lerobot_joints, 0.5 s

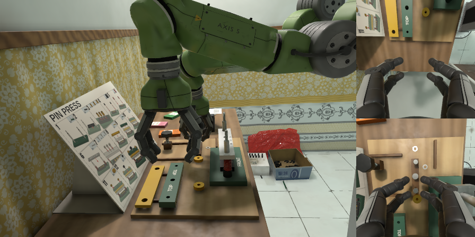R joints -24 -7 45 55 29 -122 -115, 463 -91 84, 0 -26 -97, -100 0 0, 21, tips 18 -20 146, 18 18 146, -18 18 146, -18 -18 146. L joints 11 -11 55 67 58 -146 48, 485 275 196, 0 0 -100, -100 0 0, 52, tips 18 34 147, 18 -34 147, -18 -34 146, -18 34 147. Torso joints 821. Base. Camera 393 753 420, 14 -94 -31, -99 -12 -9
{"right_j1.pos": -24.0, "right_j2.pos": -6.8, "right_j3.pos": 44.7, "right_j4.pos": 54.9, "right_j5.pos": 28.5, "right_j6.pos": -122.3, "right_j7.pos": -114.9, "right_grip.pos": 17, "right_thumb_x.pos": 18.4, "right_thumb_y.pos": -19.5, "right_thumb_z.pos": 146.2, "right_index_x.pos": 18.4, "right_index_y.pos": 17.8, "right_index_z.pos": 146.1, "right_middle_x.pos": -18.4, "right_middle_y.pos": 17.7, "right_middle_z.pos": 146.0, "right_ring_x.pos": -18.4, "right_ring_y.pos": -17.5, "right_ring_z.pos": 146.0, "left_j1.pos": 10.9, "left_j2.pos": -10.6, "left_j3.pos": 55.3, "left_j4.pos": 67.3, "left_j5.pos": 58.3, "left_j6.pos": -145.7, "left_j7.pos": 47.6, "left_grip.pos": 41, "left_thumb_x.pos": 18.4, "left_thumb_y.pos": 34.2, "left_thumb_z.pos": 146.7, "left_index_x.pos": 18.4, "left_index_y.pos": -33.9, "left_index_z.pos": 146.8, "left_middle_x.pos": -18.4, "left_middle_y.pos": -33.8, "left_middle_z.pos": 146.2, "left_ring_x.pos": -18.4, "left_ring_y.pos": 34.1, "left_ring_z.pos": 146.6, "t1.pos": 821.3, "forward.pos": 0.0, "left.pos": 0.0, "turn_left.pos": 0.0}

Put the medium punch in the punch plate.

{"right_j1.pos": -24.3, "right_j2.pos": -6.0, "right_j3.pos": 42.7, "right_j4.pos": 54.2, "right_j5.pos": 26.9, "right_j6.pos": -119.7, "right_j7.pos": -115.8, "right_grip.pos": 21, "right_thumb_x.pos": 18.4, "right_thumb_y.pos": -21.4, "right_thumb_z.pos": 146.8, "right_index_x.pos": 18.4, "right_index_y.pos": 21.5, "right_index_z.pos": 146.9, "right_middle_x.pos": -18.4, "right_middle_y.pos": 21.4, "right_middle_z.pos": 146.9, "right_ring_x.pos": -18.4, "right_ring_y.pos": -21.0, "right_ring_z.pos": 146.8, "left_j1.pos": 10.9, "left_j2.pos": -10.6, "left_j3.pos": 55.2, "left_j4.pos": 67.2, "left_j5.pos": 58.3, "left_j6.pos": -145.7, "left_j7.pos": 47.6, "left_grip.pos": 42, "left_thumb_x.pos": 18.4, "left_thumb_y.pos": 35.0, "left_thumb_z.pos": 146.7, "left_index_x.pos": 18.4, "left_index_y.pos": -34.2, "left_index_z.pos": 146.8, "left_middle_x.pos": -18.4, "left_middle_y.pos": -34.1, "left_middle_z.pos": 146.3, "left_ring_x.pos": -18.4, "left_ring_y.pos": 34.1, "left_ring_z.pos": 146.6, "t1.pos": 821.2, "forward.pos": 0.1, "left.pos": 0.0, "turn_left.pos": 0.0}
